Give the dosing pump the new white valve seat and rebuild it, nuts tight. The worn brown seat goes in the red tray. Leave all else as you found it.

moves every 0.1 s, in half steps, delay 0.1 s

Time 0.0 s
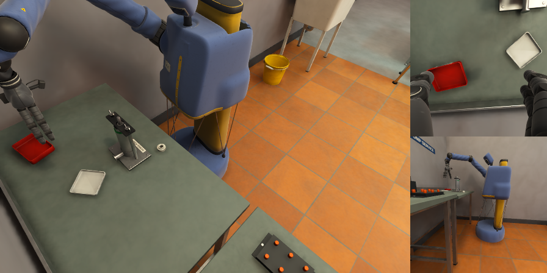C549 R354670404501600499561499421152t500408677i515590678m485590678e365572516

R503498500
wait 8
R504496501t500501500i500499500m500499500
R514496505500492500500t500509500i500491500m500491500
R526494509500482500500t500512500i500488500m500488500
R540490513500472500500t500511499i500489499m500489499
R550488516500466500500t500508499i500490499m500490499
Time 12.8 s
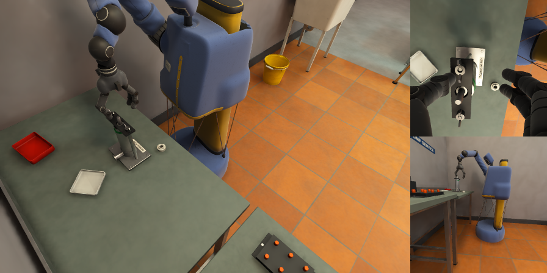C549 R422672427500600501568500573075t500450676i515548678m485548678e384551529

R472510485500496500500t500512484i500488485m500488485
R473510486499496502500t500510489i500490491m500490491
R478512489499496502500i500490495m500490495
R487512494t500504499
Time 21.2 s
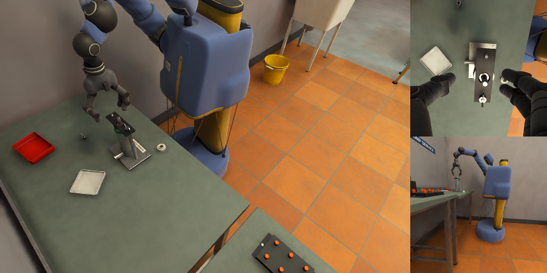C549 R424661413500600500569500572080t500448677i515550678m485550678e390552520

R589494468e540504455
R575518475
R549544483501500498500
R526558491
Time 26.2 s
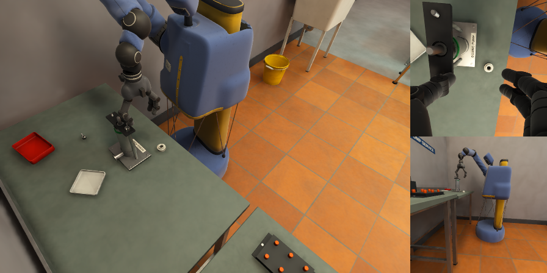C549 R445672420500600499569501573078t500449676i515550678m485550678e389555515

R477498442
R517498441t500497500
R546500456t500496500
R561498490e531498478
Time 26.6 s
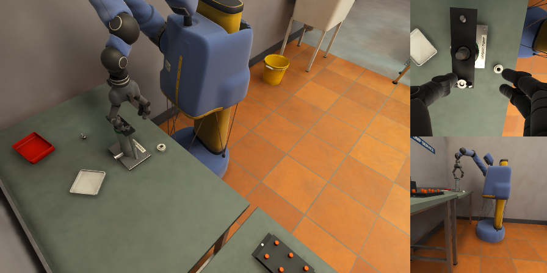C549 R439672411501600500570499572077t500450676i515550678m485550678e390557510

R560496523t500499500
R536496553t500501501
R504498564t500503501
R467498550
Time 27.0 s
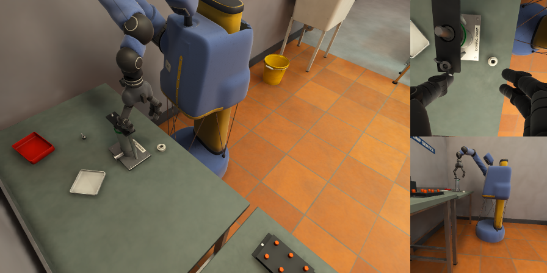C549 R449671414500600500570500572084t500444676i515550678m485550678e394556509

R443498525t500503500
R441498490
R456498459e505506486
R491500440e530506465
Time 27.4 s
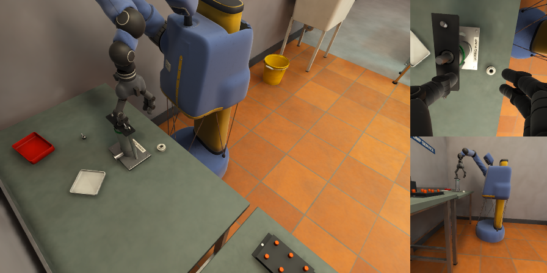C549 R439671418501600499569500572077t500451677i515550678m485550678e387557514

R526498443t500497500
R555498468t500496500
R566496498
R550498533
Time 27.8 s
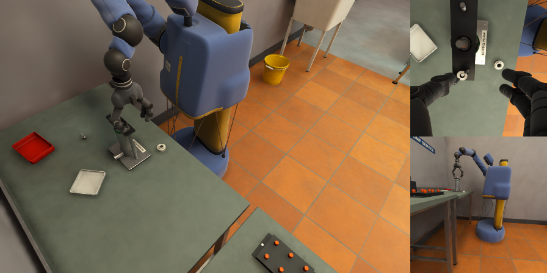C549 R443671409500600500570499572080t500447677i515550678m485550678e393557508

R528498557
R489498561t500502500
R459498544e460496543
R441498510
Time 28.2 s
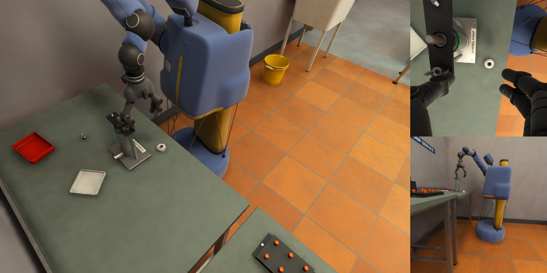C549 R447671419500600499569501572080t500447677i515550678m485550678e388556515

R447498477
R472498450
R501500440
R526500453
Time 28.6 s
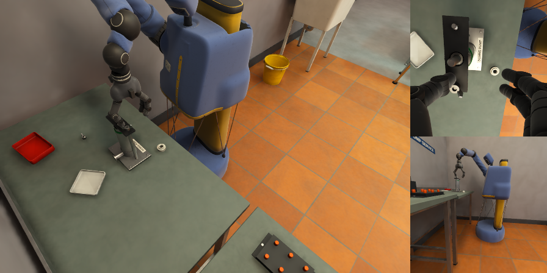C549 R438671416501600500569500572080t500448677i515550678m485550678e387557514

R537498475
R533496494
R523496502
R513498502
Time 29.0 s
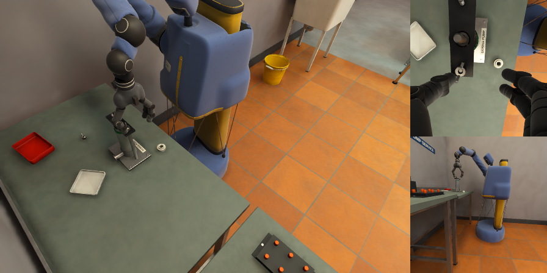C549 R444671409500600500570500572080t500448677i515550678m485550678e393558508

hold
hold
hold
R492500497500498500500e500498500
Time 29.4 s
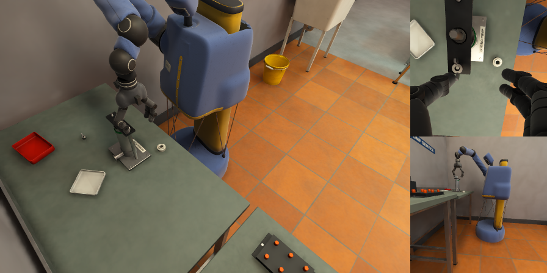C549 R445671409500600500569500572080t500448677i515550678m485550678e393558507

R480502493500496500500t500504500i500496499m500496499e499500502
R471506489500494500500t500510491i500488487m500488487e494504498
R468510487500494500500t500512486i500488486m500488486e491508496
R470510486500494500500t500512484i500488486m500488486
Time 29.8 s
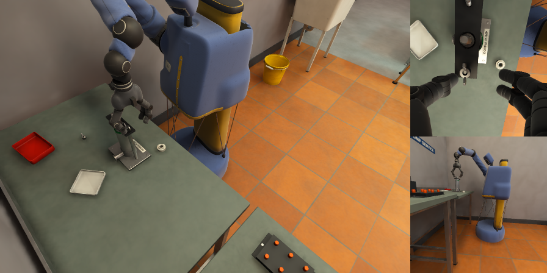C549 R439672407501600500567500574058t500458669i515538667m485538668e393558507

R474510489t500510490i500489493m500489493
R479510492500496500500i500489496m500490496
R485510494i500493499
R492510497t500503499i500495499m500495499
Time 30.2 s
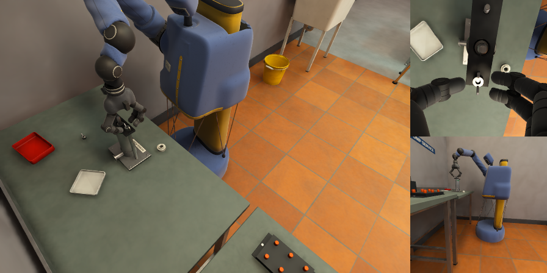C549 R435675405501600500565499576037t500468659i515527660m485528660e391559507

R500510500t500505500m500497500
R503508500t500506500
R503504500t500503500
Rt500502500
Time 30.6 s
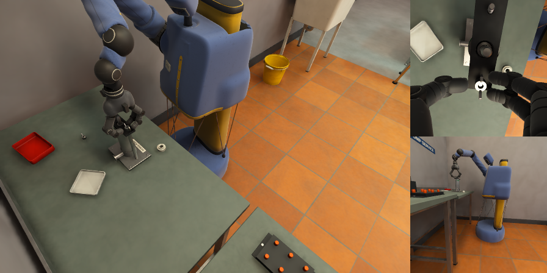C549 R434677405501600500565499576028t500473659i515524660m485524660e390560506

Rt500500499i500499500m500499500
Rt500502499i500497499m500497499
Rt500504500i500495500m500495500
Rt500504501m500495500
Rt500504501i500496501m500496501
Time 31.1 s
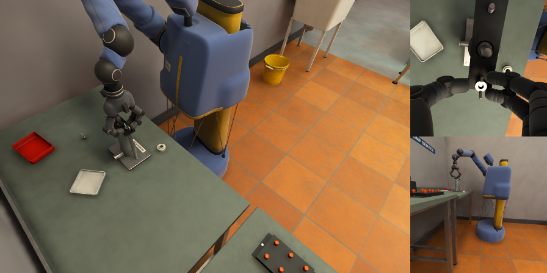C549 R434677405501600500565499576021t500476658i515520660m485521660e390561506

Rt500503500i500496500m500495500
Rt500504500i500495500m500495500
Rt500504500i500495500m500495500
Rt500504500i500495500m500498500
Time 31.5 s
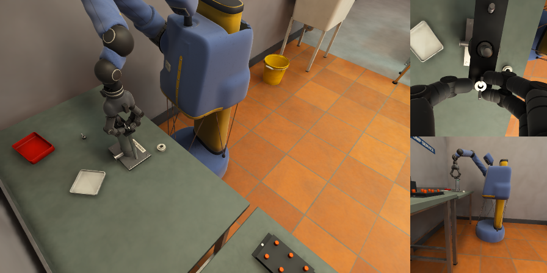C549 R434677405501600500565499576011t500481659i515515660m485515660e390560506

Rt500504500i500501500m500501500
Rt500500499i500499499m500498499
Rt500501498i500498498m500496498
Rt500502498i500496498m500495498
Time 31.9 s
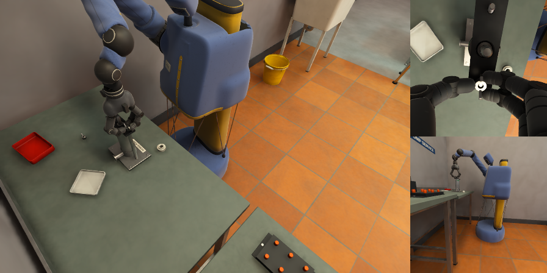C549 R434677405501600500565499576009t500483658i515514660m485515660e390561506

hold
Ri500496499m500496498
Rt500503498
Rt500504498m500496498
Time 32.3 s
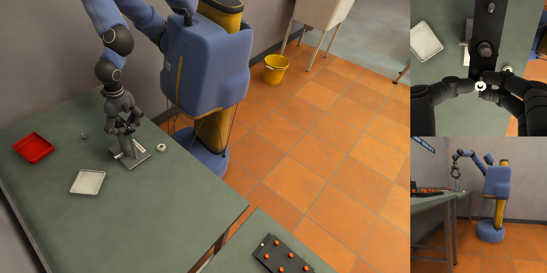C549 R434677405501600500565499576008t500483658i515513660m485514660e390561506

Ri500496498m500495498
R503490500t500504498
R503480500m500494498
R500464500t500505498
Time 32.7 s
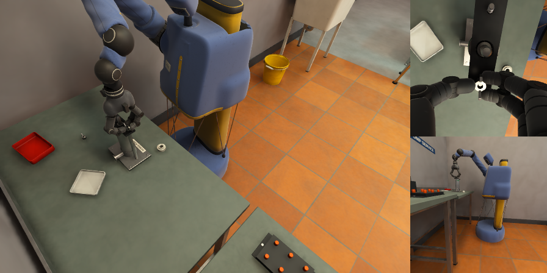C549 R434676405501600500565499576007t500483658i515513660m485513660e390560506

R497450500i500495498
R486436500
R470434498e520472527
R442460495500502500500
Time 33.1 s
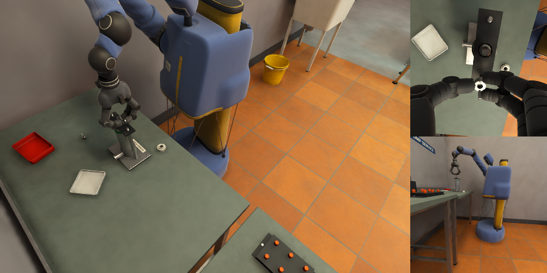C549 R431664404501600500565499576007t500483658i515513660m485513660e394555511

R421496493t500503499i500497499m500496498
R408530491500502500500
R407548493500502503500
R409554494500502503500t500504498
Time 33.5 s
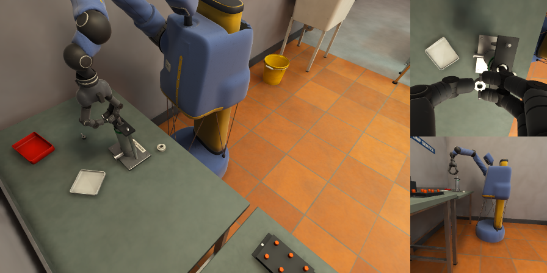C549 R415666403501600500566499576007t500483659i515513660m485513660e390556513

R410556492499502502500
R408554491499504502500t500505497i500496498e460532491
R410556492m500495497e465532490
R410554492499502502500e464532489
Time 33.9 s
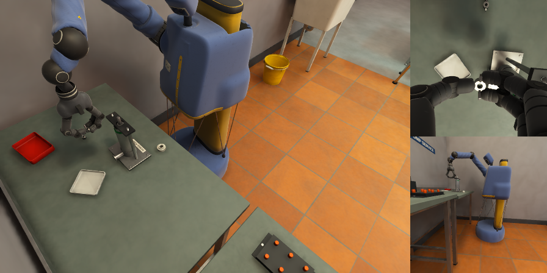C549 R395678401501600500567499574007t500483658i515513660m485513660e381562511

R410556492499502502500
R413558492m500495498
R417566492499502502500
R426574494
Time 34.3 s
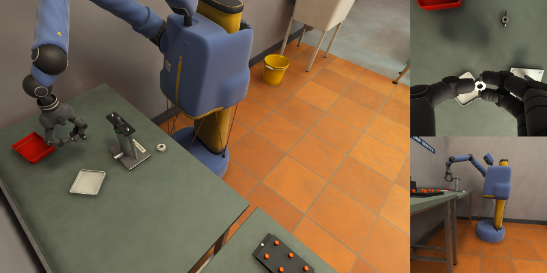C549 R376691399501600500568499573007t500483658i515513660m485513660e373570509

R435584495499502502500
R451594497e465556473
R463598496
R480594498
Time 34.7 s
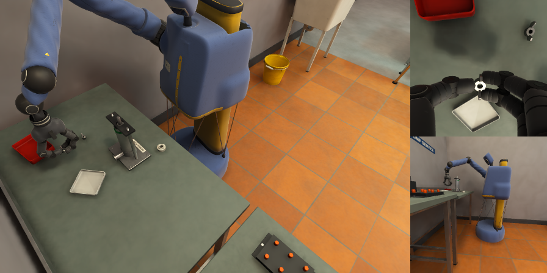C549 R363710398501600500569499573007t500483658i515513660m485513660e365580505

R491588499499502502500
R498566499
R501542498
R503520500
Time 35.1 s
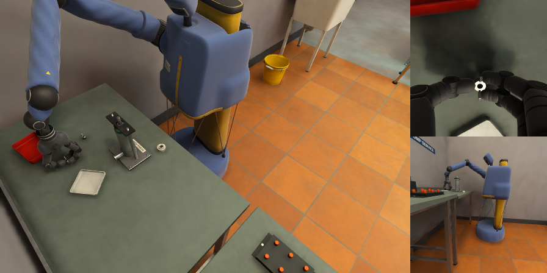C549 R360727398501600500570500572007t500483658i515513660m485513660e359591500

R503512502e487520494
R502506501e489518495
Re495514494
hold
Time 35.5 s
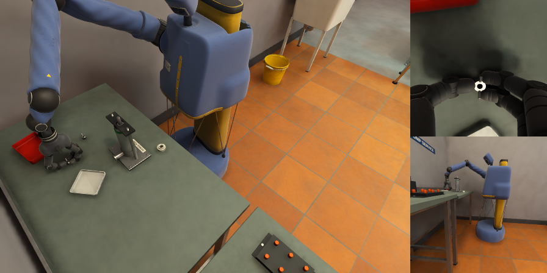C549 R360728398500600500570500572007t500483658i515513660m485513660e357593500

hold
R503500500t500503499i500497499m500497499
R503498500t500501500i500499500m500499500
Rt500499500i500501500m500501500
Rt500498500i500502500m500502500
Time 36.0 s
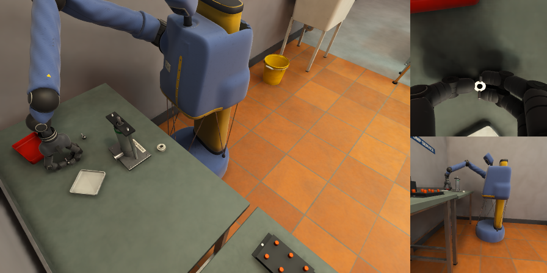C549 R360728398501600500570500572008t500482658i515513660m485513660e357593500

Rt500497500i500504500m500503500
R503496500t500496500i500505500m500505500
Rt500491500i500511500m500511500
R503494500t500492501
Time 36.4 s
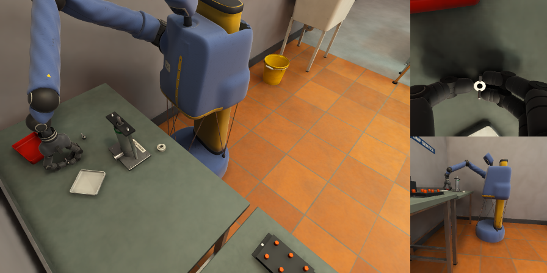C549 R360728398500600500570500572016t500479658i515517660m485517660e357593500

R503490502t500498501i500505501m500505501
R502486501
R503474500t500502500
R503458500
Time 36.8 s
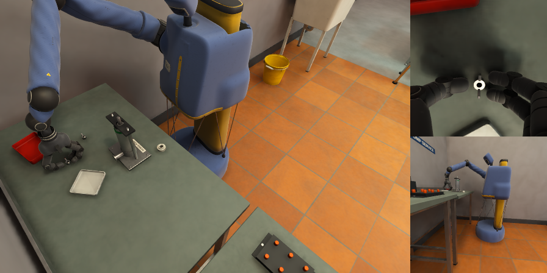C549 R360727398500600500570500572027t500474659i515524660m485524660e358592501

R504434501
R507414500
R515398503
R524398505e536448516
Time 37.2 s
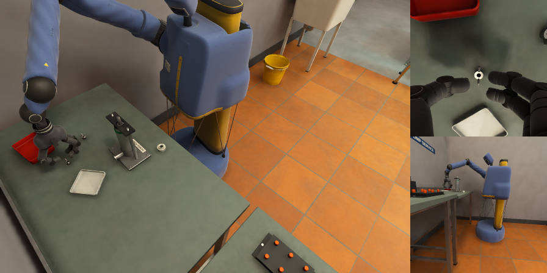C549 R361715398500600499570500572026t500475659i515524660m485524660e360586504

R524418505
R520444502
R510472503
R504490501
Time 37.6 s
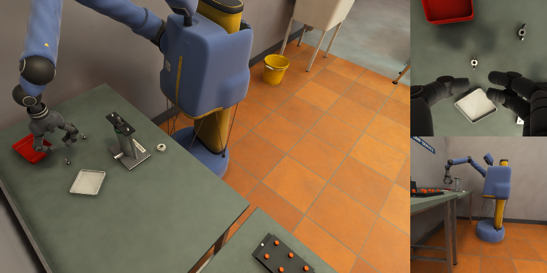C549 R365697399500600499570500572026t500475659i515524660m485524660e366576508

hold
hold
hold
hold
Rt500498502i500502502m500502502
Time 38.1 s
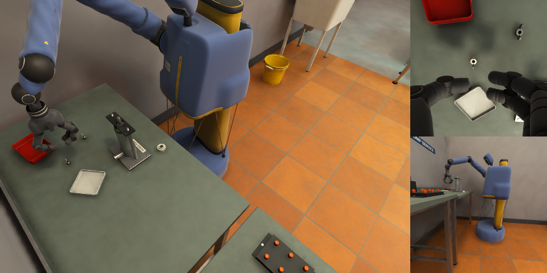C549 R365697399500600500570500572027t500475659i515524661m485524661e366576508

Rt500484514i500516513m500516513
Rt500462520i500540519m500541519
Rt500447515i500551515m500551515
Rt500454504i500543505m500543505
Rt500472498
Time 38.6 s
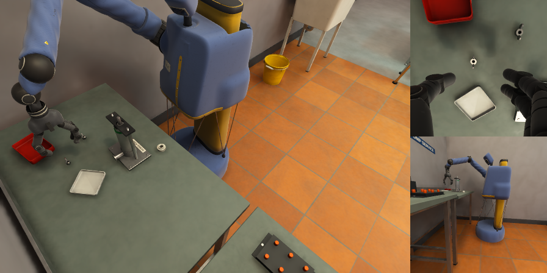C549 R365697399500600500569500572119t500428680i515570681m485570681e366576508

Rt500487497i500514497m500514497
hold
hold
R503478500t500508500i500492500m500492500
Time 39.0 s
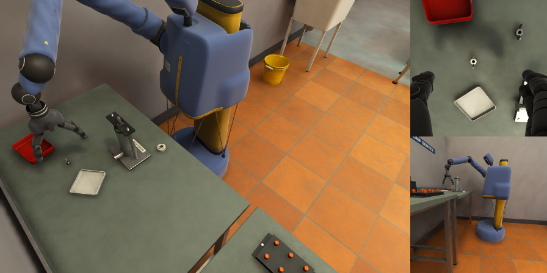C549 R365697399500600500569500572152t500409677i515589678m485589678e366576508

R507456500t500512500i500488500m500488500
R519426504t500511500i500489500m500489500
R536408508t500509499i500490499m500490499
R555406512t500506500i500489500m500489500
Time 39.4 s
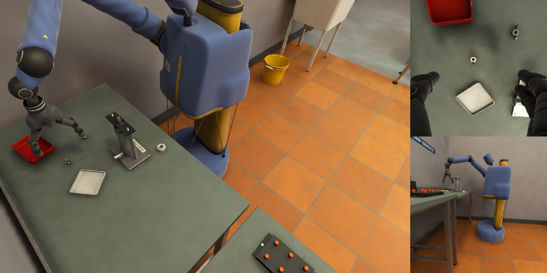C549 R367687400500600499569500572133t500421677i515577679m485577679e371570512

R572420517t500505500i500489500m500489500e544456517
R587436520t500506500i500488500m500488500
R595446521t500507500i500489500m500489500
R599454524t500508500i500489500m500489500
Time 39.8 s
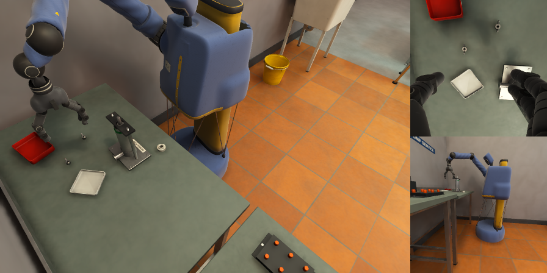C549 R383671404500600499569501572110t500429677i515562678m485562678e378561517

R601458523t500508500i500488500m500488500
R601458523t500509500i500488500m500488500
R603458524t500509500i500489500m500489500e533474509
R603468524t500509500i500495500m500495500
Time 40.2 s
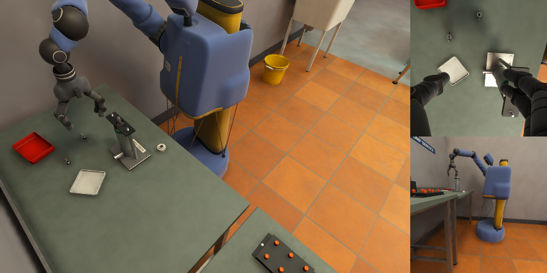C549 R400663408500600499569501572089t500438677i515550678m485550678e382557520

R601484523t500509500i500496500m500496500
R582520519t500509500
R561552514t500501500i500497500m500497500
R534572507t500511498i500489498m500489498
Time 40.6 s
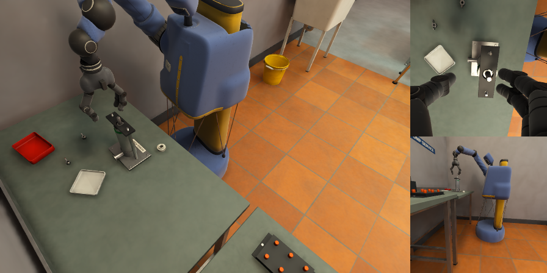C549 R421662413500600499569501572070t500451677i515543678m485543678e385555519

R518572503t500505500i500499500m500499500
R506560502t500501500e481526474
R504542501t500500501i500505501m500505501e491518481
R504522501500498500500t500501500e494512488
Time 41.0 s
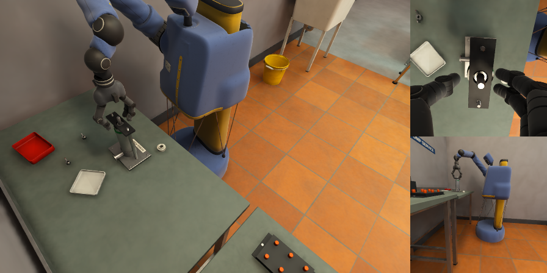C549 R424675414500600500570500572062t500455677i515540678m485540678e381560515

hold
R502498501500500500500
R502498501
hold
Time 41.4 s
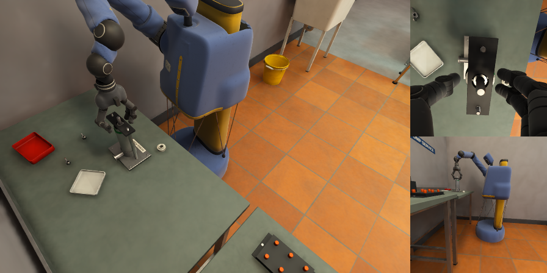C549 R424678414500600500569500572063t500456677i515542678m485542678e380561514

R503506500
R502514501500502500500t500504500i500495500m500495500
R502512501t500505500
Rt500505500i500495500m500495500
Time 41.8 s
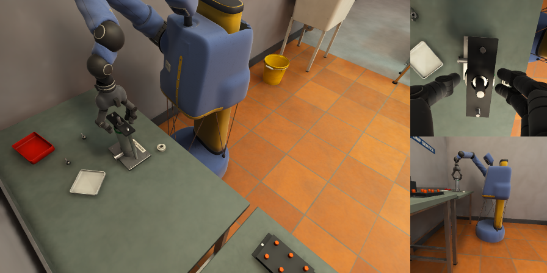C549 R424680414500600500570500572059t500458677i515540678m485540678e379562513

R503498500t500505500i500494500m500494500
Rt500505500i500494500m500494500
Rt500505500i500494500m500494500
Rt500501500i500499500m500499500
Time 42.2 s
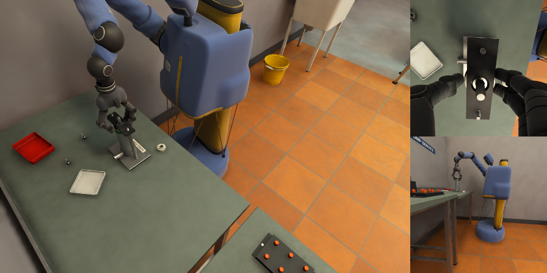C549 R424680414500600500570500572049t500463677i515534678m485535679e379562513

Rt500508498i500494498m500493498
Rt500516495i500487496m500487496
Rt500522493i500482495m500482495
hold
Rt500522493m500482495
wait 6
R504490501
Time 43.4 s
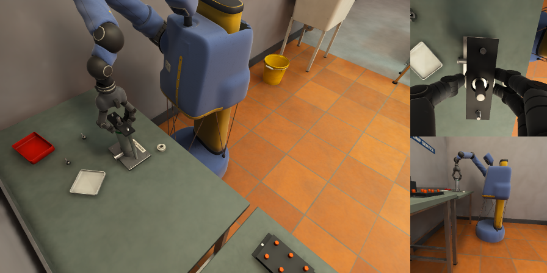C549 R424680414501600500570500572044t500466676i515532678m485533678e379562513

R504484501
R503480500
R503478500
R503474500
